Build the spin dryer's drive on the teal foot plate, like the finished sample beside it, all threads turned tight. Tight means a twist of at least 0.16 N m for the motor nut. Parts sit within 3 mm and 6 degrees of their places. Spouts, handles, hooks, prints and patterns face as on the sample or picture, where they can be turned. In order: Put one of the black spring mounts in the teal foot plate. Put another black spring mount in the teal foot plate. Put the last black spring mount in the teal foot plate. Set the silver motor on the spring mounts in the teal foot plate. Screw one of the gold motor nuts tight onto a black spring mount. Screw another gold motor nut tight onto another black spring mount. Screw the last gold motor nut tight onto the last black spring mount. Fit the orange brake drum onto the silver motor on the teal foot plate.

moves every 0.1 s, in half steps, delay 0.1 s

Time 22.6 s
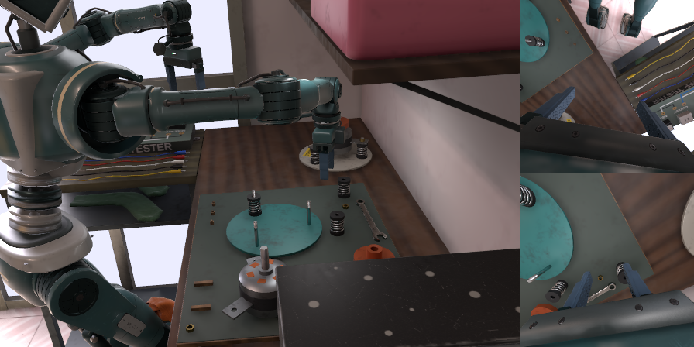C526 R538639533499600500532500595056e506567466 L446593572500600500427500569110e381551609

R549512518
R530508511
R514504506
hold
hold
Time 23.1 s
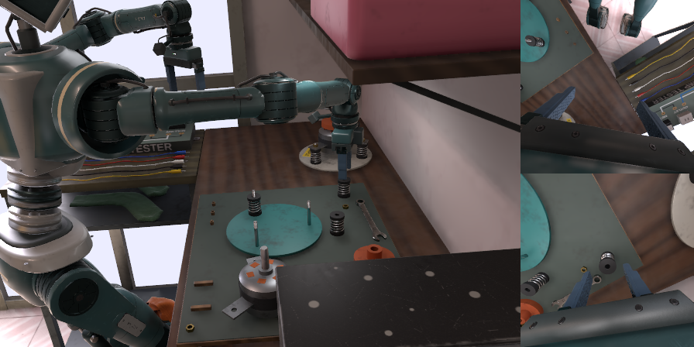C526 R547641537499600500532500595056e504571478 L446593572500600500427500569110e381551609

hold
hold
R498510501
R497522504500500500490
R496536505
R497546504499500498491
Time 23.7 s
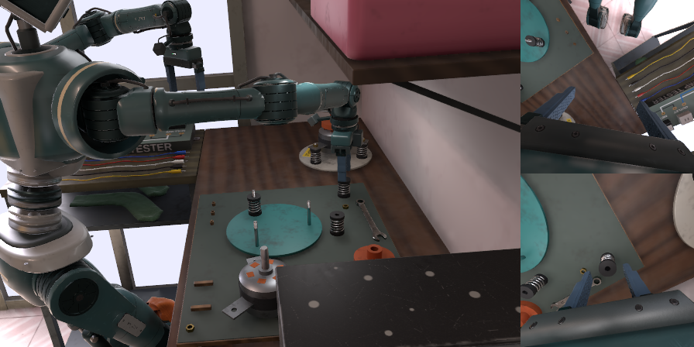C526 R547644537500600500532500595051e504572478 L446593572500600500427500569110e381551609

R498540501
R498526501
R499514498
R500504500
hold
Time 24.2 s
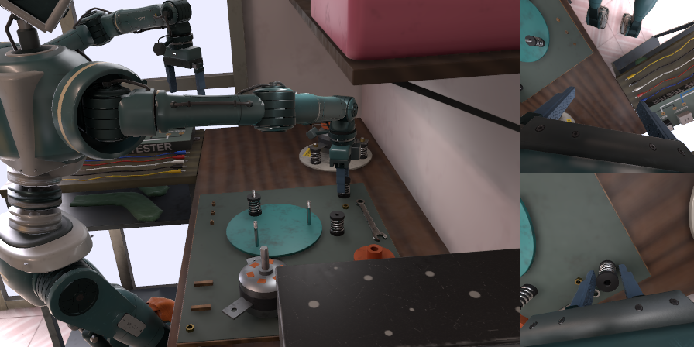C526 R547652538500600500532500595042e504576480 L446593572500600500427500569110e381551609

R500498500500500500479
hold
hold
hold
hold
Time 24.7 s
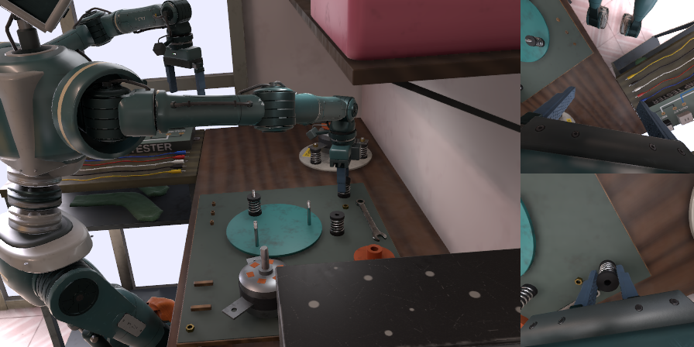C526 R547652538500600500532500595033e504576480 L446593572500600500427500569110e381551609

hold
R496494493
R489488483
R479474468501498502500
R469464453e510468427
R460456439e507462413
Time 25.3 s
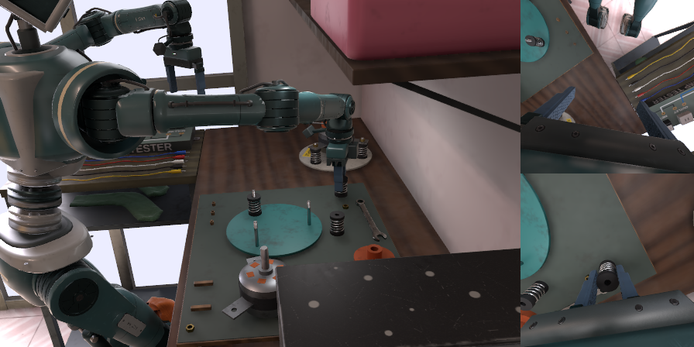C526 R543648532500600500531500595033e505574473 L446593572500600500427500569110e381551609

R455452433
R454452431
R453454430
R453454430
R455454429
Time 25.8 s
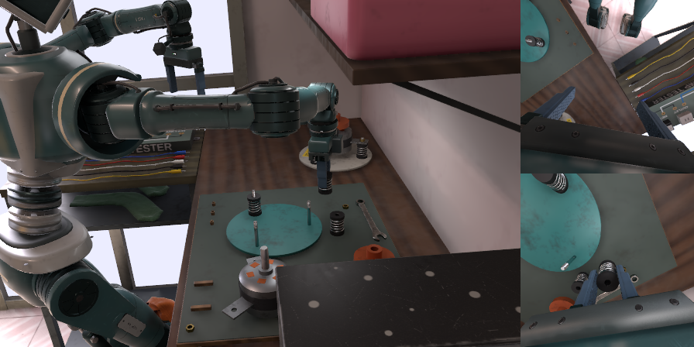C526 R531635514501600500531500595033e504566448 L446593572500600500427501569110e381551609

R458460436
R463466445501498502500
R474476462
R486488476498500501500
R494496488
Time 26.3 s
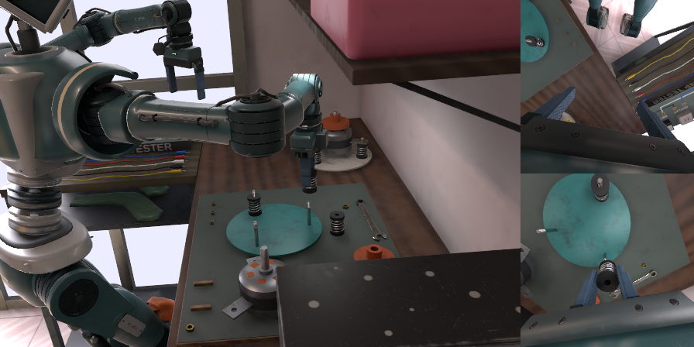C526 R521626499500600501530499595033e497566429 L446593572500600500427500569110e381551609

hold
hold
hold
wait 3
R499512503
R499526503
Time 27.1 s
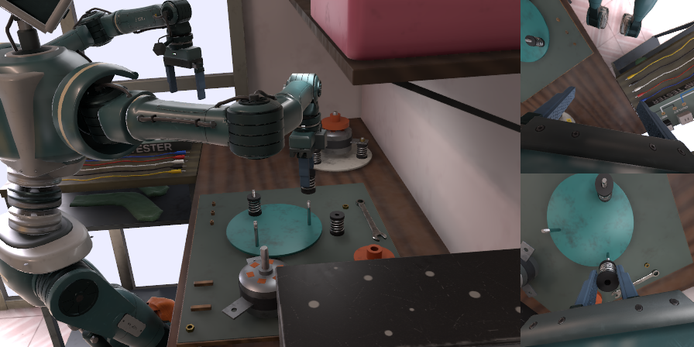C526 R520627498500600500531500595033e496566428 L446593572500600500427500569110e381551609

R498532501
R500532500
R500526500
R500518500
R500510500
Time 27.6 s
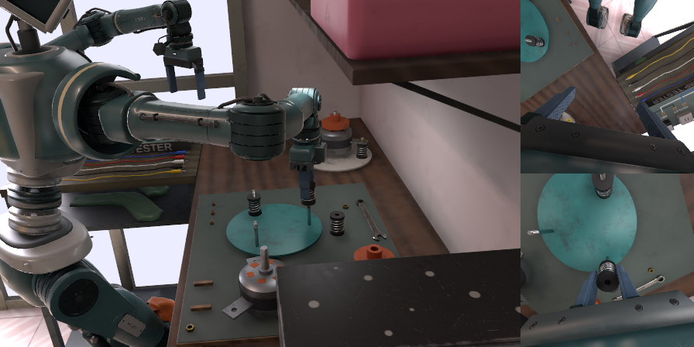C526 R520635499500600500531500595033e497567429 L446593572500600500427500569110e381551609

hold
hold
hold
R498506501
R498518501
R500534500
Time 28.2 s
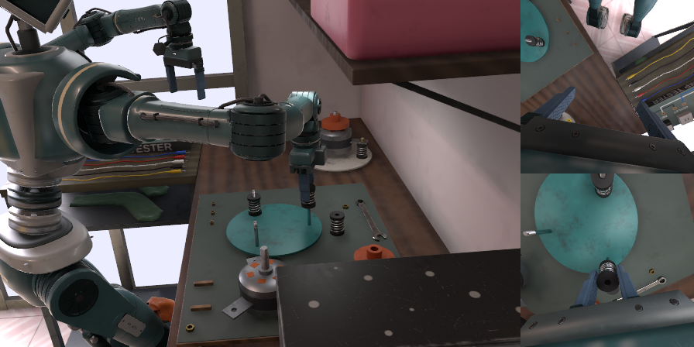C526 R520637499500600500531500595033e497567429 L446593572500600500427500569110e381551609

R500546500e506502508
R499548498e506502508
R499540498e505504509
R500528500
R498516501
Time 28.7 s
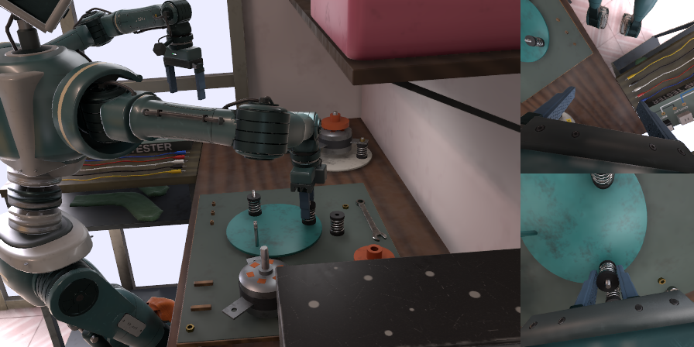C526 R520648499500600500531500595033e498569431 L446593572500600500427500569110e381551609

R498508501
hold
hold
R500500500
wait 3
R500500500500500500516
hold
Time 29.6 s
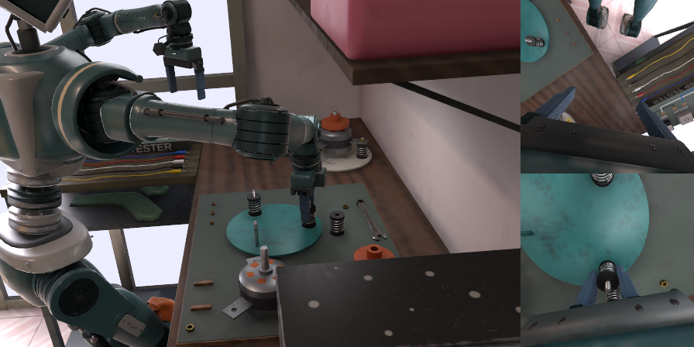C526 R520649499500600500531500595033e499569432 L446593572500600500427500569110e381551609

R497500499
hold
hold
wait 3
R510494497
R520484494500498500504
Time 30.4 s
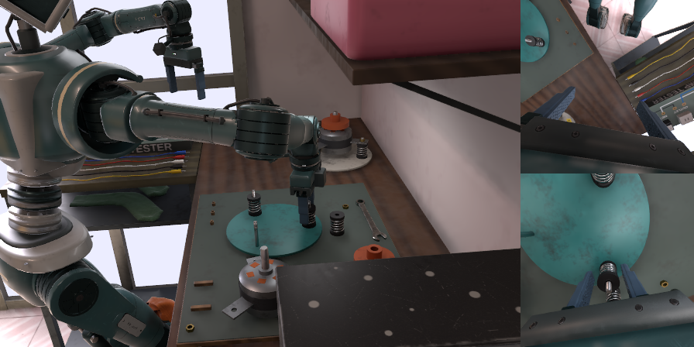C526 R520649499500600500531500595049e498569432 L446593572500600500427500569110e381551609

R535472489
R548462484500498500507
R557464480
R558470482
R543488487500498500500
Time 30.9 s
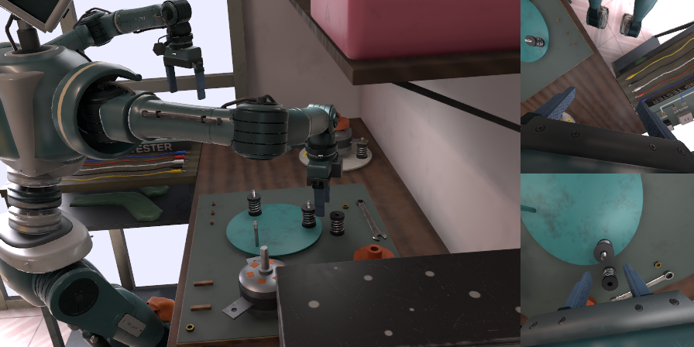C526 R530642495500600500529500596057e498568431 L446593572500600500427500569110e381551609

R525504492
R511508495
hold
hold
hold
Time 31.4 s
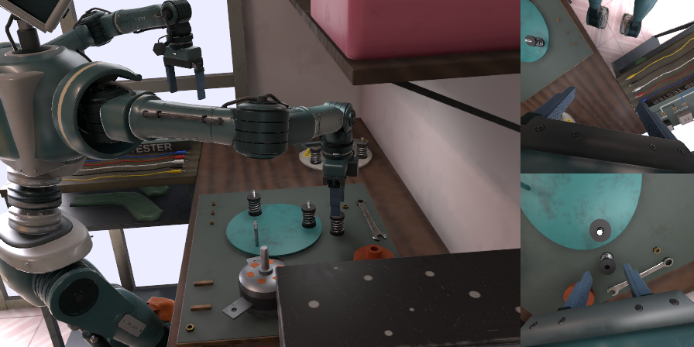C526 R537641493500600500528500596057e498568431 L446593572500600500427500569110e381551609

hold
R498510501
R496522502500500500490
R497538499
R497548499500500500492
R498540501
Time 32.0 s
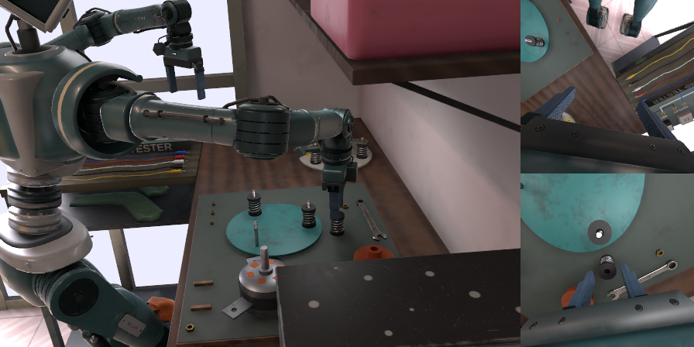C526 R536646493500600500529500596047e499569432 L446593572500600500427500569110e381551609

R500526500
R499514498
R500504500
hold
R500498500500500500479
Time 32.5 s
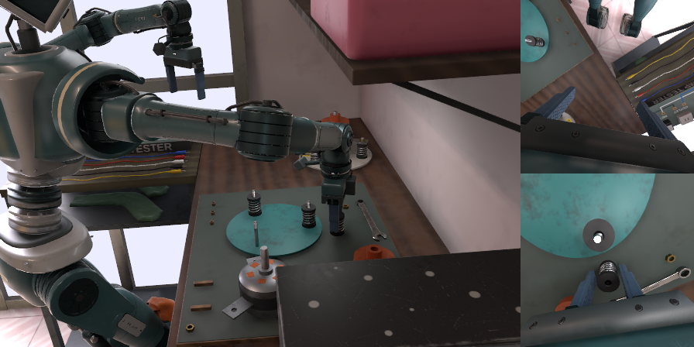C526 R536652493500600500529500596042e499570434 L446593572500600500427500569110e381551609

hold
R500500500
hold
hold
hold
R497488499
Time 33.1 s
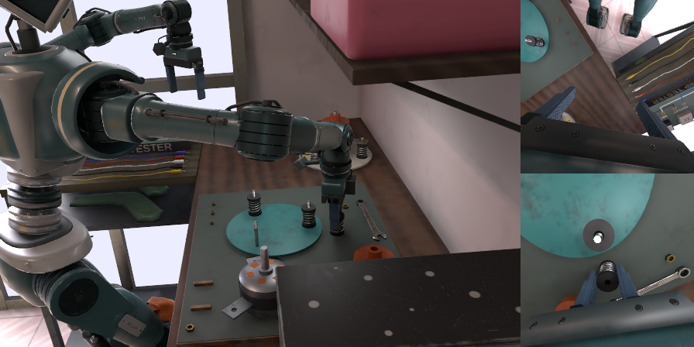C526 R536652493500600500529500596033e499570434 L446593572500600500427500569110e381551609

R492472497
R482446496
R471426492
R456418489
R439422482
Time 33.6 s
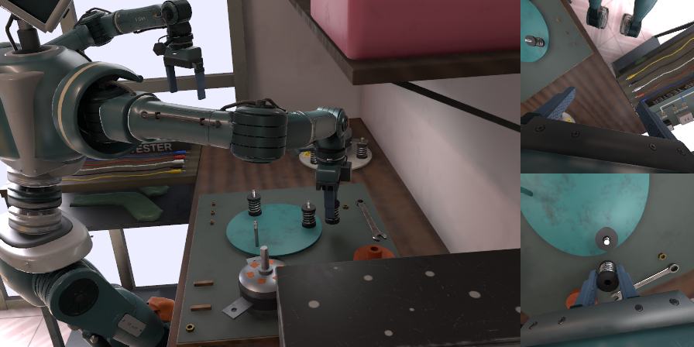C526 R532641492500600500528500596033e497568428 L446593572500600500427500569110e381551609

R421442477
R408462473
R402478471501498502500
R400486470
R405492472
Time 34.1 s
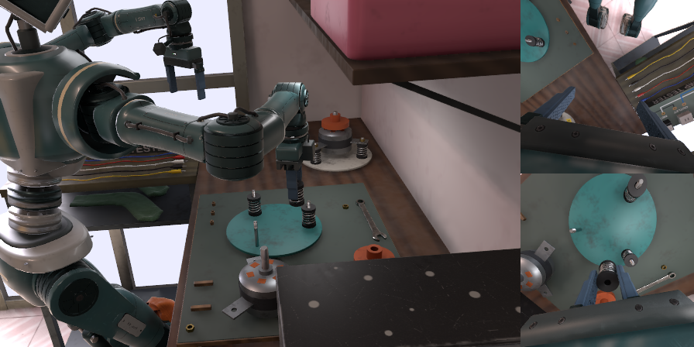C526 R510627485501600500528500596033e487569414 L446593572500600500427500569110e381551609

R413498475e464514464
R436502481e472514476
R461502489e483510484
R482500496
hold
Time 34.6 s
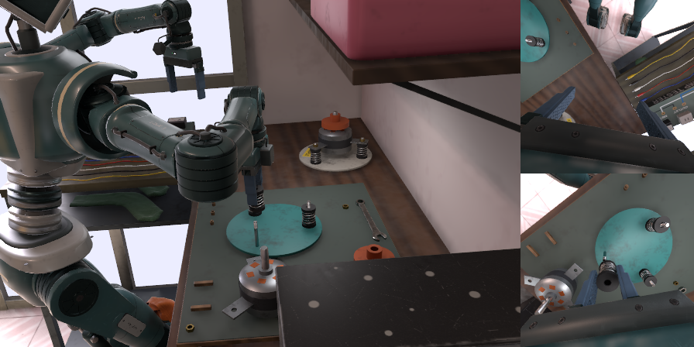C526 R490626480501600500527500596033e479572406 L446593572500600500427500569110e381551609

hold
hold
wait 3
R499514498
R498526496
R500532496
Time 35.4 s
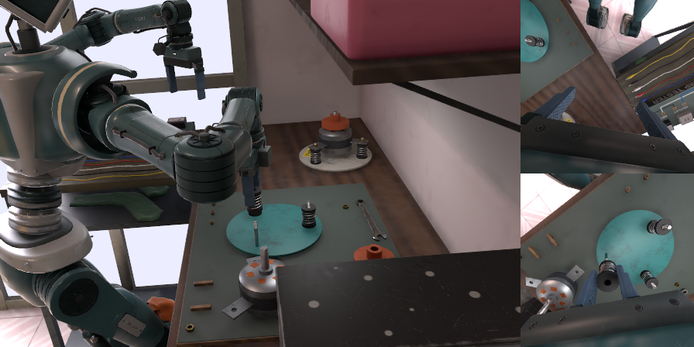C526 R490627480500600500527500596033e478572405 L446593572500600500427500569110e381551609

R500534496
R499528498
R500520500
hold
R500502500
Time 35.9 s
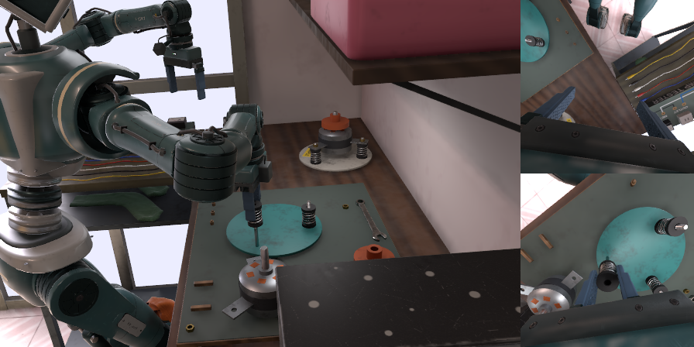C526 R490635479500600500528500596033e478571405 L446593572500600500427500569110e381551609

hold
hold
R500508500
R500518500
R499534498500498500500
R499546498
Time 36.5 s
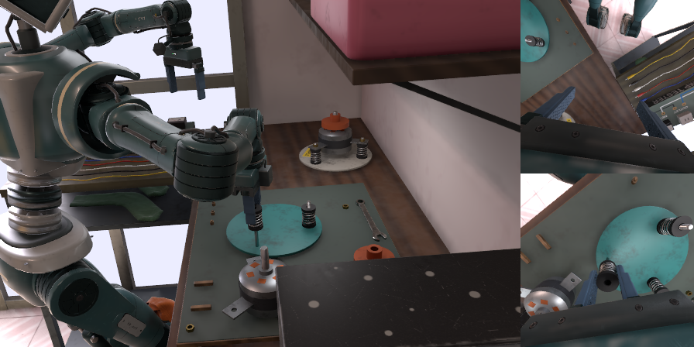C526 R490638479500600500528500596033e479571406 L446593572500600500427500569110e381551609

R498546501
R498540501
R499530498
R499518498
hold
